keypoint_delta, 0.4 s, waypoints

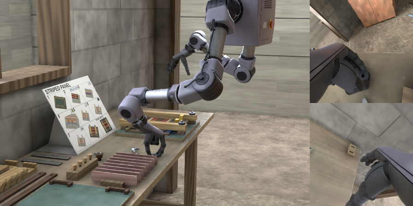R 136 360 2605, 0 100 0, -88 0 47, 96, tips 15 -12 123, 26 105 124, 5 106 125, -16 106 122, -40 102 103. L 3 582 1820, 0 100 0, -89 0 -46, 24, tips 15 -26 124, 22 -65 125, 5 -65 125, -11 -40 64, -27 -38 58. Base. Camera 597, 0 20 98, 100 -1 0

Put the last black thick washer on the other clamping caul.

R500500500t500500500i500500500r500500500 L500468499514500508487500494t501485496i499507498m500509497r500500497l500500497 B500500500
